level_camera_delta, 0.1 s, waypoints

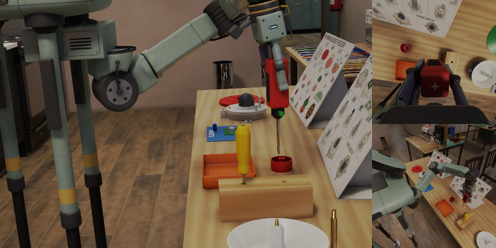R 190 223 1166, 18 98 1, 13 -1 -99, 41. Base. Camera 1291, -2 26 97, 100 6 0

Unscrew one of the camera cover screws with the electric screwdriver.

R499499543501494501489 B500500500
